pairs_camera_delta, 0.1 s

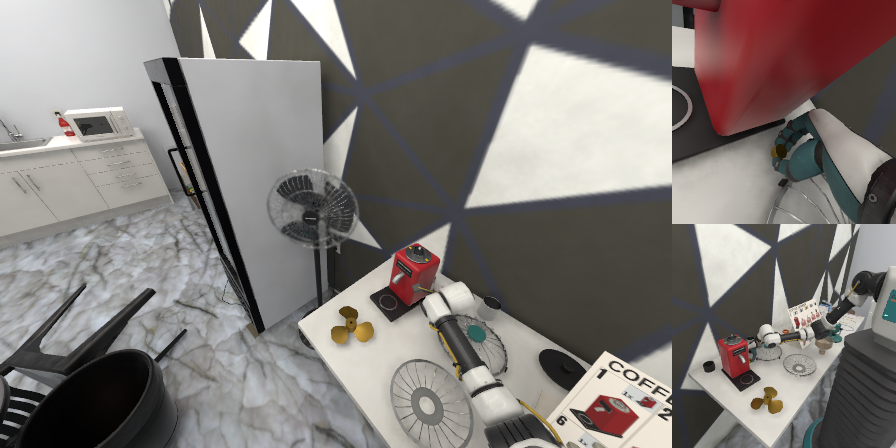R 357 304 810, 0 82 57, 36 -53 77, 14, tips 15 31 124, 24 61 126, 6 59 125, -10 40 61, -21 39 55. Base. Camera 726, 0 -83 -56

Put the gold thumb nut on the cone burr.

position x=+0 y=-10 z=-7 rotation rx=-0.1 ry=-1.3 rz=-0.8 grip=-14 thumb thumb_x=+1 thumb_y=+13 thumb_z=-4 index index_x=-2 index_y=-7 index_z=-2 middle middle_x=+0 middle_y=-6 middle_z=-3 ring ring_x=+0 ring_y=+0 ring_z=-2 little little_x=+0 little_y=+0 little_z=-1 | base forward=+0 left=+0 turn_left=+0.0
